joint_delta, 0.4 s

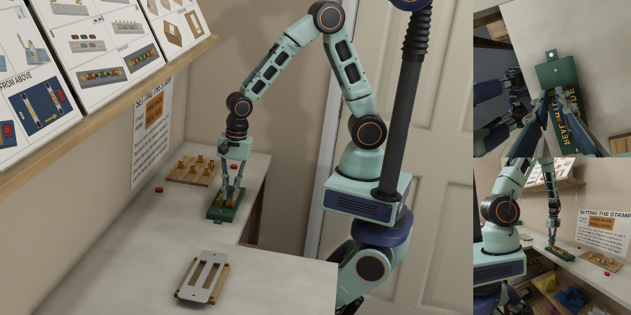R joints -21 23 13 122 -9 35 117, 368 211 892, 0 0 -100, 97 22 0, 15. Torso joints 346. Base. Camera -293 1864 1665, 34 -87 -35, -91 -40 10

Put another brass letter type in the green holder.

R499509497503498487501496 B500500500
